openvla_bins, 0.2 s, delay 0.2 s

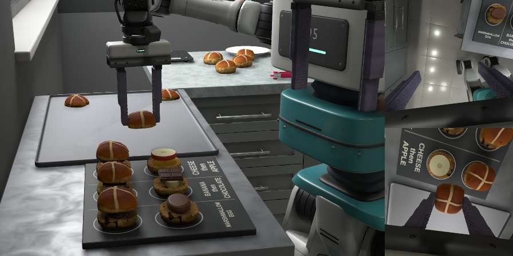R -113 -23 1239, 0 95 31, -95 9 -29, 59. L 195 -53 801, 0 95 30, -48 -26 84, 128. Base. Camera 465, 0 -95 -30

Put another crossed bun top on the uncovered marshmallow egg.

140 136 93 128 133 129 117 128 128 128 128 128 128 255 128 128 128
